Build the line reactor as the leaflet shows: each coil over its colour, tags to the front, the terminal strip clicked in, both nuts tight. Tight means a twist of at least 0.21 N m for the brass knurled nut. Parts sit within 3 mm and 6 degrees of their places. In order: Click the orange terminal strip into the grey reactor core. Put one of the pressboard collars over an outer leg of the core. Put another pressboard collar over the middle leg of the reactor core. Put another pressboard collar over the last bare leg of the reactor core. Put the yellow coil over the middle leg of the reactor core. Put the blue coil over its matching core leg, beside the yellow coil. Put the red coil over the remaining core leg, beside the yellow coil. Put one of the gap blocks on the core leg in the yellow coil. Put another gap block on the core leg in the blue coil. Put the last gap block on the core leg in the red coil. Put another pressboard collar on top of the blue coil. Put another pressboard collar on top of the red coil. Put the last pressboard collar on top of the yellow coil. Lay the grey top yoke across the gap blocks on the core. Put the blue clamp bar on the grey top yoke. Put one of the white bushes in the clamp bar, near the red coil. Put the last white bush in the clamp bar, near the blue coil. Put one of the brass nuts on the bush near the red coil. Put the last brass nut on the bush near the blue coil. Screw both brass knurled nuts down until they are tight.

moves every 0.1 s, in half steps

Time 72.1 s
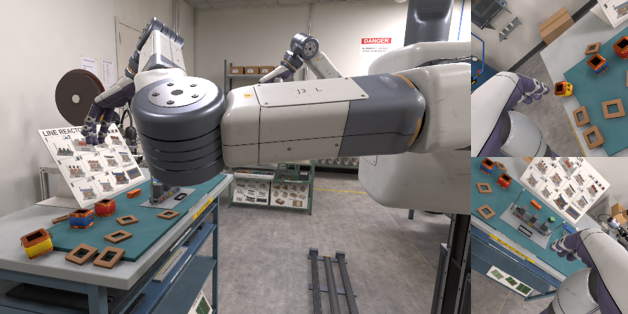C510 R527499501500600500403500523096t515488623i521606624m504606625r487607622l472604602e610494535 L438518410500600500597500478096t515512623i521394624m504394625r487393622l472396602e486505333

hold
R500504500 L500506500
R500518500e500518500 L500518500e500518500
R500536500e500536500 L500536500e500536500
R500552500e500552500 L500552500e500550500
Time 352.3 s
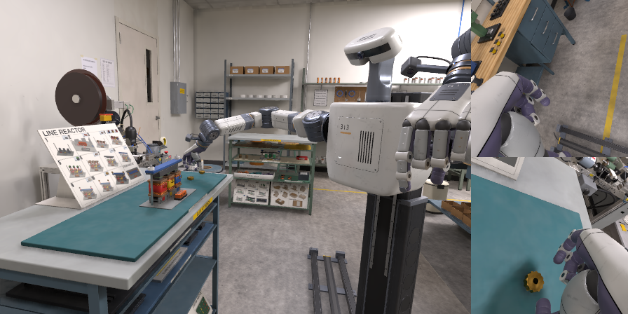C510 R449576583500600501425500566031t516515607i516578607m506544574r490540566l478539559e540512608 L567523353500600500587500550045t515494624i515412626m507456574r490460566l479461560e664507355

R495556503
R499548502
R500534500
R502518501
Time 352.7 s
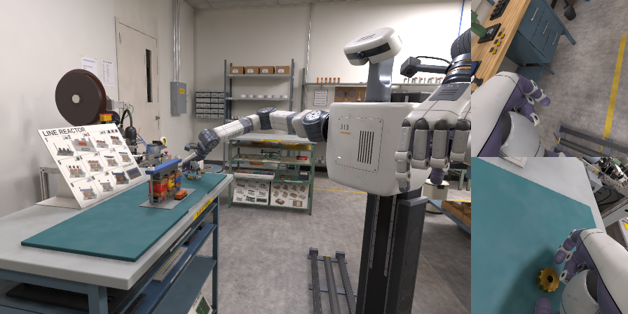C510 R449585583500600500425500566031t516515607i516578607m506544574r490540566l478539559e538514607 L567523353500600500587500550045t515494624i515412626m507456574r490460566l479461560e664507355

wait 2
R500500500
hold
Rt501512499i501488500
hold
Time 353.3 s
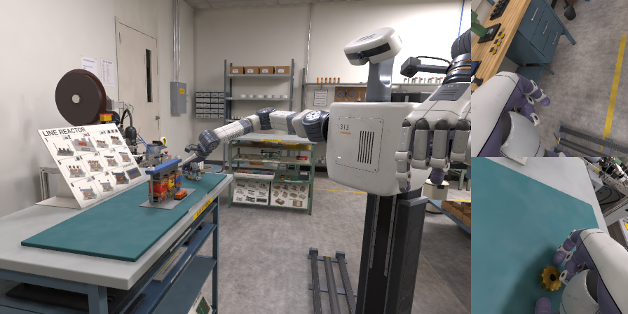C510 R449586584500600500425500566026t516518607i516575607m506544574r490540566l478539559e537514607 L567523353500600500587500550045t515494624i515412626m507456574r490460566l479461560e664507355

Rt501510499i501489500
Rt501506500
Rt499494500i500499500
Rt499496499i500497498m500500498r500500498l501500498
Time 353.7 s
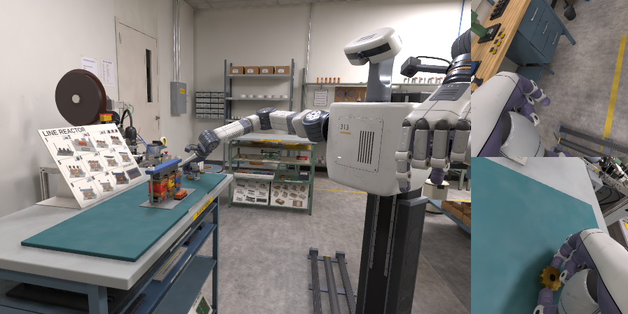C510 R449586584500600500425500566015t517526607i517567608m506544574r490540566l478539559e537514607 L567523353500600500587500550045t515494624i515412626m507456574r490460566l479461560e664507355

Rt500498499i501497498m500500497r500500497
Rt501503499i501495499m500500497r500500497l501500497
R500488500m500500497r500500497
R500466500499498502500t500504499i500495499m500500497r500500497l501500498
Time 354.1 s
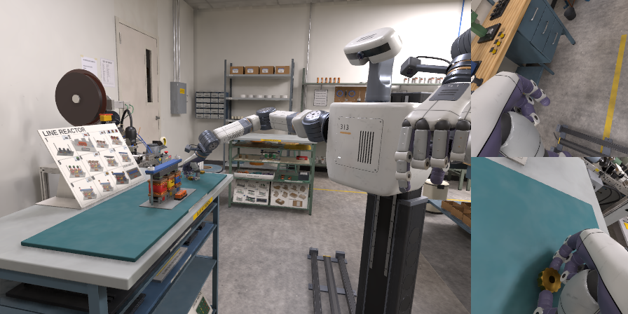C510 R449585583500600500425500566015t517524606i518564607m506544570r490540562l479539556e538514607 L567523353500600500587500550045t515494624i515412626m507456574r490460566l479461560e664507355

R500436500499496502500i501494498m500500497r500500497l500500498
R500408500500490500500t500503499m500500497r500500497l500500498
R500390497500488500500m500500497r500501497l500500498
R500382494500486500500m500500497r500501497l500501498
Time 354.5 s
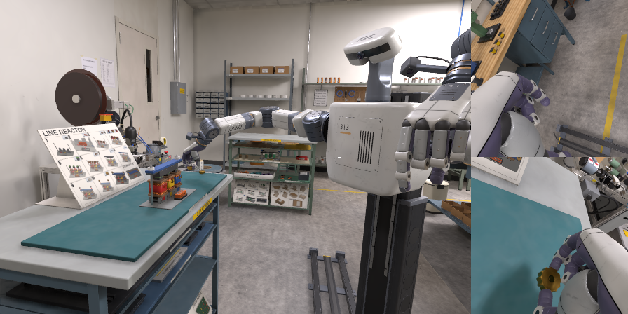C510 R449570583499600500422499562014t517526607i518565608m506544566r490540559l479539554e541511608 L567523353500600500587500550045t515494624i515412626m507456574r490460566l479461560e664507355

R497384482500486500500
R492390464500486500500m500501498r500501498l500501498
R485406439500486500500
R479430415501484498500
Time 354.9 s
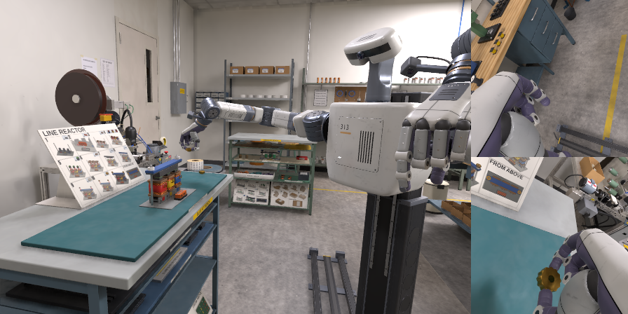C510 R448549577499600500416499555014t517526607i518565608m506545563r490541556l478541551e539512608 L567523353500600500587500550045t515494624i515412626m507456574r490460566l479461560e664507355

R475456398501484498500r500502499l500501500
R474478387500486500500
R474492384500486500500
R474498381500486500500e425526442
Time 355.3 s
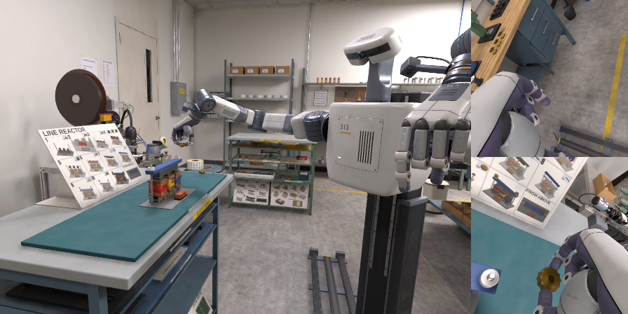C510 R443543557499600500411499546014t517526607i518565608m506545563r490543556l478542551e526518599 L567523353500600500587500550045t515494624i515412626m507456574r490460566l479461560e664507355

R474500384500486500500e429518438
R474500381500486500500
R474500381500486500500
R474500381500486500500
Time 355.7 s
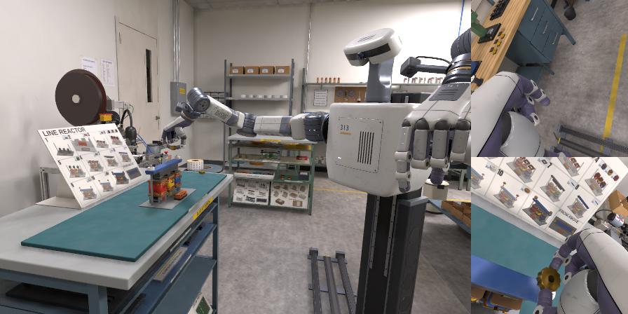C510 R438543534500600501407499538014t517526607i518565608m506545563r490543556l478542551e512521586 L567523353500600500587500550045t515494624i515412626m507456574r490460566l479461560e664507355

R474502384500486500500
R475502383500484500500
R476504385500484500500
R476506385499486502500
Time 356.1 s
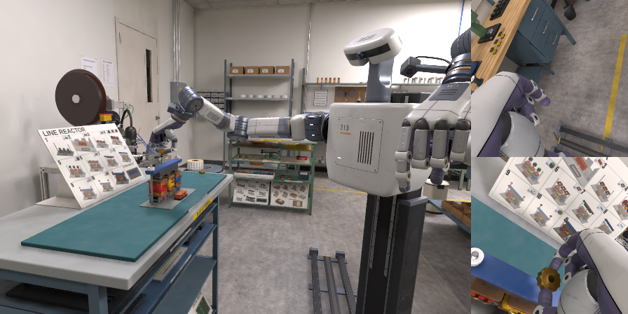C510 R434543512500600501404500528014t517526607i518565608m506545563r490543556l478542551e502524569 L567523353500600500587500550045t515494624i515412626m507456574r490460566l479461560e664507355

R478512404499488502500
R484522427500490500500
R492522458t499502498m500500499
R497514482
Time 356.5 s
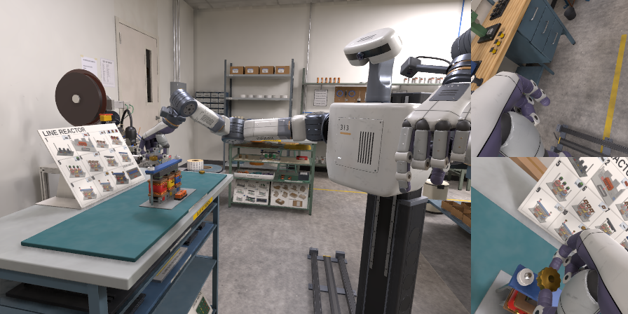C510 R431547496500600501402500522014t517526607i518565608m506545563r490543556l478542551e497525558 L567523353500600500587500550045t515494624i515412626m507456574r490460566l479461560e664507355

R500504497499500502500
hold
hold
R500498500
hold
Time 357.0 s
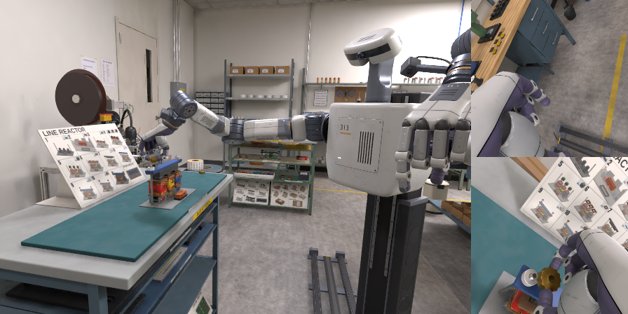C510 R431547496499600500402499522014t517526606i518565608m506545562r490543556l478542551e497526558 L567523353500600500587500550045t515494624i515412626m507456574r490460566l479461560e664507355

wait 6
R498500496
R497500492t499502499i501493497
R495502488
R495502488
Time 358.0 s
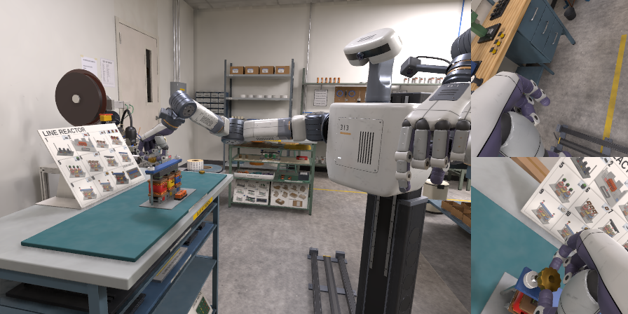C510 R430547495500600500402499522014t517525607i518565608m506545562r490543556l478542551e497526556 L567523353500600500587500550045t515494624i515412626m507456574r490460566l479461560e664507355

R495502490502500501500
R497500492
hold
R500502497
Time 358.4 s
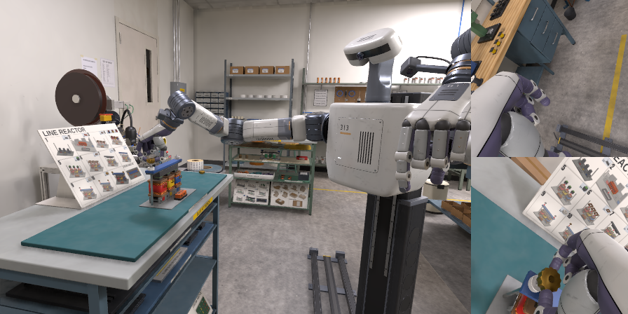C510 R429548493499600501402499522014t517525607i518565608m506545562r490543556l478542551e497526555 L567523353500600500587500550045t515494624i515412626m507456574r490460566l479461560e664507355

R498506499
R500510500
R500510500
R500510500
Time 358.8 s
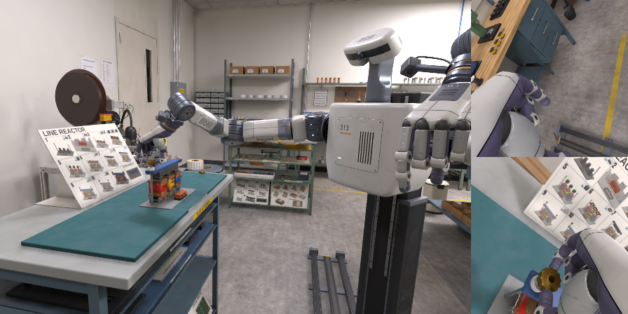C510 R429549493499600501402499522014t517525607i518565608m506545562r490543556l478542551e497526555 L567523353500600500587500550045t515494624i515412626m507456574r490460566l479461560e664507355

R500510500
R500508500
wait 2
Rt499501500i500496499
Rt500500501i500499500
Rt500498500i500502500
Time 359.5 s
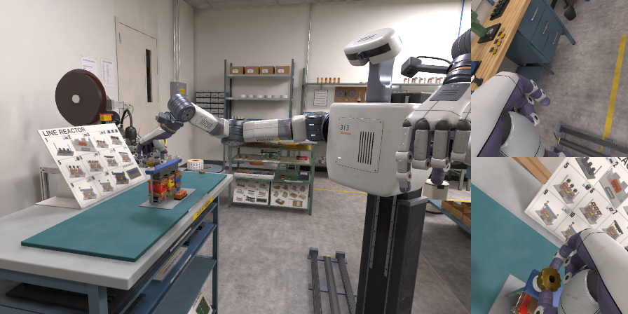C510 R429550493499600501402499522015t517525607i517565608m506545562r490543556l478542551e497527555 L567523353500600500587500550045t515494624i515412626m507456574r490460566l479461560e664507355

Rt500495500i500504500
Rt498490501i499512499m500499503r500499502l500499501
R500502500t498490502i498513500m500499507r500496503l500500503
Rt499495500i498508500m500498507r500498506l500499504
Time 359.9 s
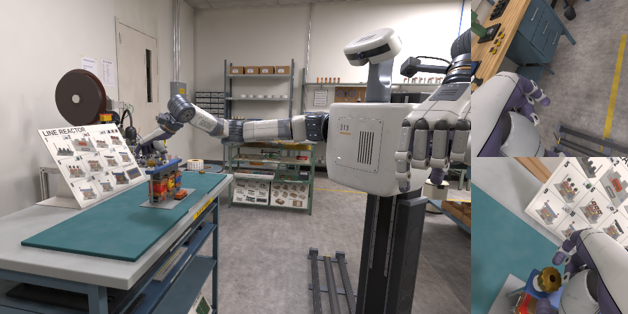C510 R429551493499600501402499522031t515515608i516578608m506543567r490540558l478541553e497527555 L567523353500600500587500550045t515494624i515412626m507456574r490460566l479461560e664507355

Ri499502500m500500506r500499504
Rt501501499m500500505r500500503l501498505
Rr500500502l501498503
R497486500500496500500r500500502l501499503
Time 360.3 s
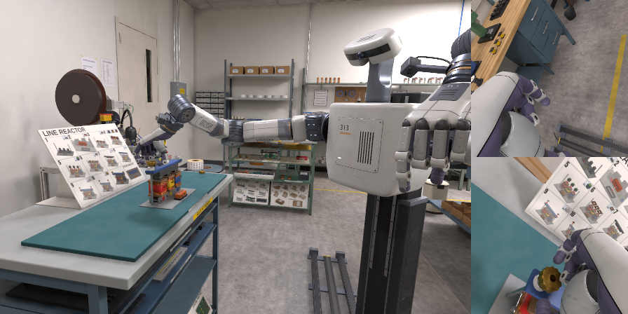C510 R429551493499600501402499522031t516515607i516578608m506543573r490540563l479539558e497527555 L567523353500600500587500550045t515494624i515412626m507456574r490460566l479461560e664507355

R494464498500488500500r500500502
R480444493500468500500r500500502e497470500
R458438484498444499500m500500501r500500502
R438444480500428497500
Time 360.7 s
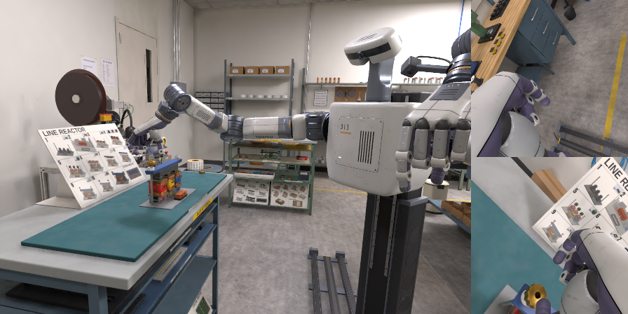C510 R424541491500600501400500497031t516515607i516578608m506543574r490540565l479539559e496523554 L567523353500600500587500550045t515494624i515412626m507456574r490460566l479461560e664507355

R428452476498422499500
R430466476497428500500
R445482481499440502500
R467496487499460502500
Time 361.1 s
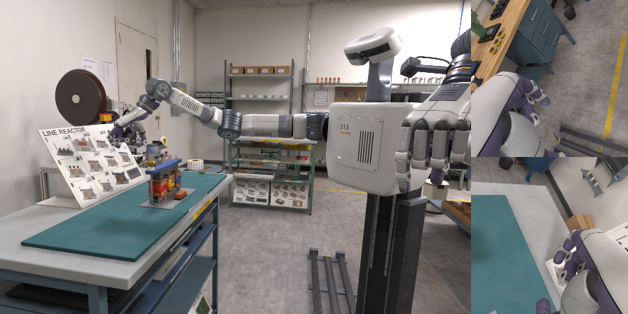C510 R412535487500600500411500454031t516515607i516578608m506543574r490540566l479539559e494518546 L567523353500600500587500550045t515494624i515412626m507456574r490460566l479461560e664507355

R484502494
hold
hold
hold
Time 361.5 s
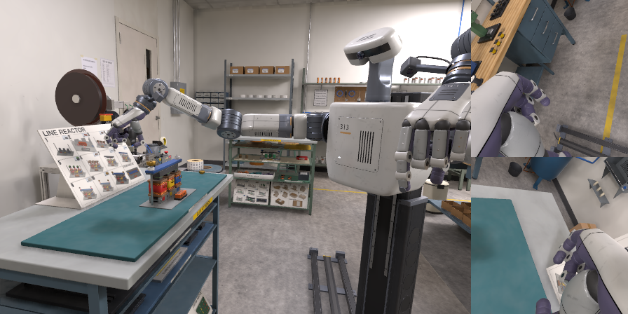C510 R411535486500600500413500450031t516515607i516578608m506543574r490540566l479539559e494517544 L567523353500600500587500550045t515494624i515412626m507456574r490460566l479461560e664507355

R500500500500500500500
B501501494
B502502483
R499500502 B503503470
B504505458
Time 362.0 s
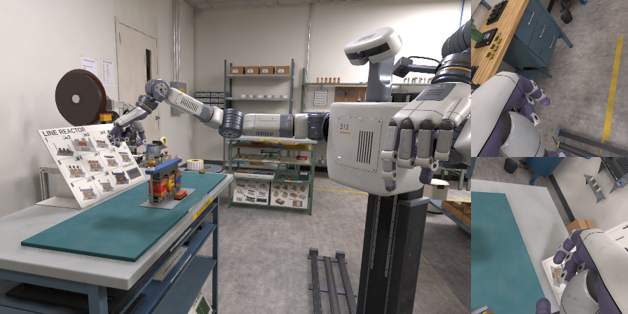C510 R411535494500600500411500454031t516515607i516578608m506543574r490540566l479539559e496517548 L561523354500600500589500546045t515494624i515412626m507456574r490460566l479461560e658507353

B505506447
B506508438
B506509430
B507510424
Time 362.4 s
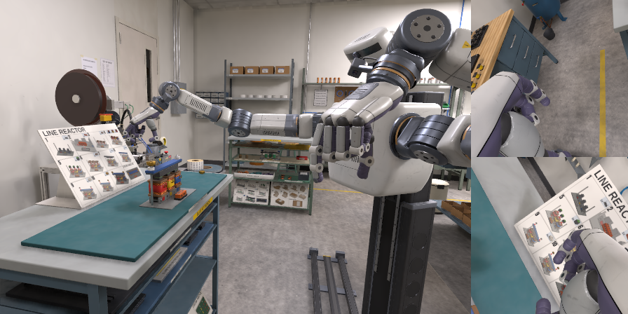C510 R414535527500600500405500470031t516515607i516578608m506543574r490540566l479539559e507517565 L538523363500600500595500531045t515494624i515412626m507456574r490460566l479461560e633507345

B507510421
B506512418
B505512419
B504512421
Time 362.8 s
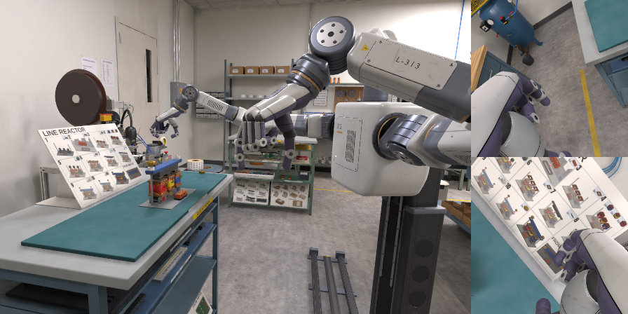C510 R427535568500600500400500492031t516515607i516578608m506543574r490540566l479539559e526517584 L510523381500600500600500508045t515494624i515412626m507456574r490460566l479461560e599507341

B503511425
B503510431
B502509440
B501508449
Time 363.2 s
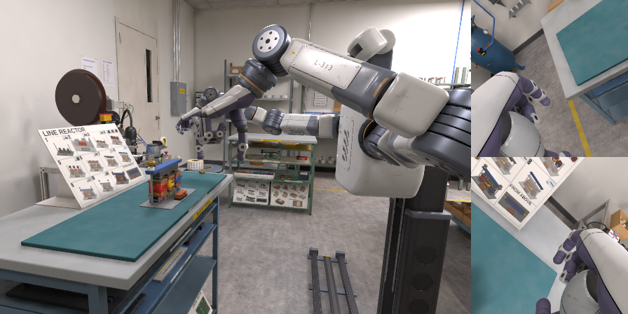C510 R447535600500600500401500512031t516515607i516578608m506543574r490540566l479539559e547517596 L491523400500600500599500488045t515494624i515412626m507456574r490460566l479461560e570507343

B501506459
B500504471
B500502485
hold
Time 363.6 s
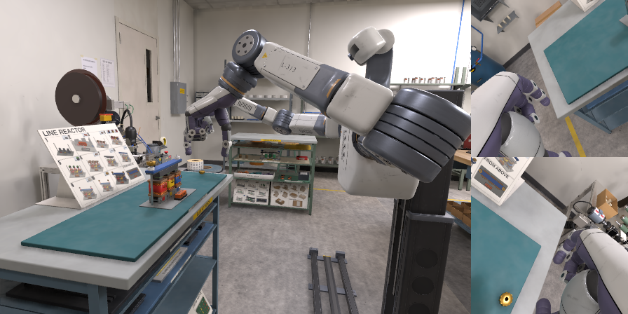C510 R458535613499600500402499521031t516515607i516578608m506543574r490540566l479539559e558517600 L484523410500600500598500479045t515494624i515412626m507456574r490460566l479461560e558507346

hold
hold
hold
hold
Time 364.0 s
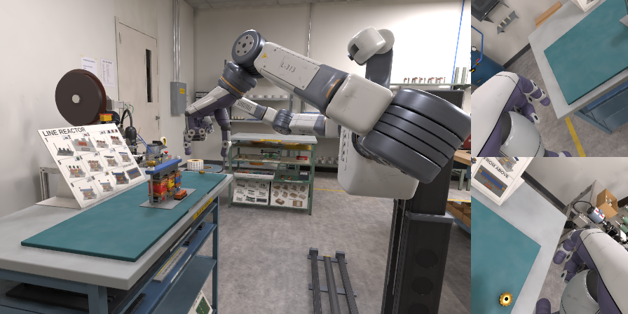C510 R458535613500600500402500521031t516515607i516578608m506543574r490540566l479539559e558517600 L484523410500600500598500479045t515494624i515412626m507456574r490460566l479461560e558507346

hold
hold
hold
hold
R502520501
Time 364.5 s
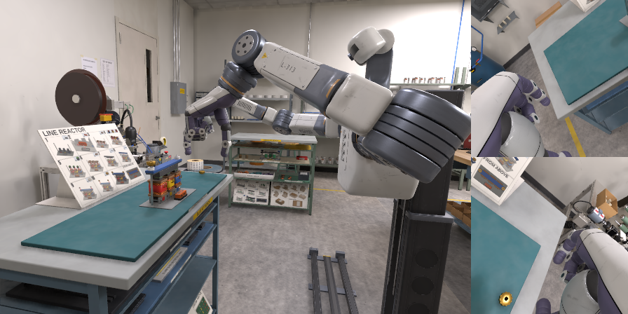C510 R458535613500600500402500521031t516515607i516578608m506543574r490540566l479539559e558517600 L484523410500600500598500479045t515494624i515412626m507456574r490460566l479461560e558507346

R502542504
R503572508
R503586508
R506600508500502500500
